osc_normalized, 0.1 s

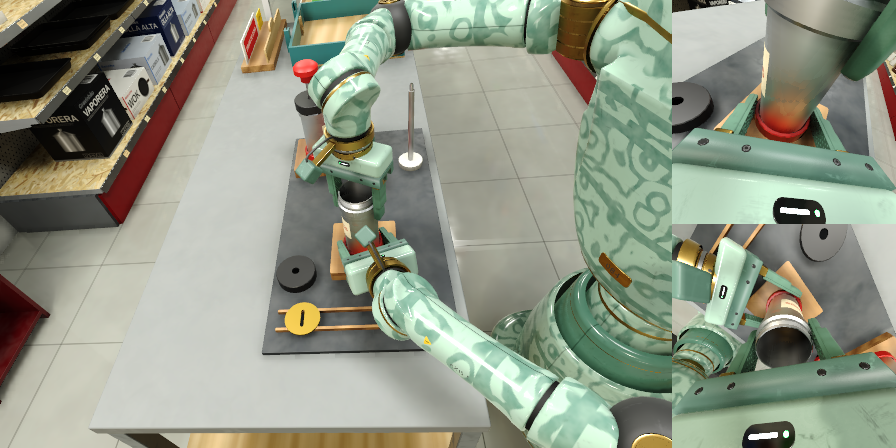R 493 -222 902, -1 0 -100, 66 -75 0, 65. L 493 -221 807, -2 -93 -36, -100 2 1, 71. Base. Camera 622 243 1383, -12 -67 -73, -94 31 -12

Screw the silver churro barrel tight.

[0.000, 0.000, 0.000, 0.000, 0.000, 0.000, -0.46, 0.000, 0.000, 0.000, 0.000, 0.000, 0.000, -0.07, 0.000, 0.000, 0.000]
